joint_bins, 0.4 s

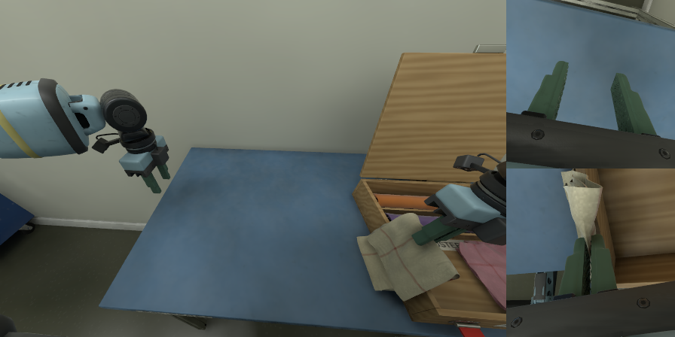R joints 144 76 -105 127 -72 85 51, 387 -310 130, -1 19 -98, 0 -98 -19, 4. L joints 139 52 -111 102 101 -84 -44, 515 296 99, -1 0 -100, 100 0 -1, 44. Torso joints 379. Base. Head 5 42. Camera 208 7 448, 74 6 -67, 9 -100 0

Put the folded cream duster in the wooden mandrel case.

120 153 129 117 129 128 93 14 128 128 128 128 128 128 128 103 128 128 128 128 128 128
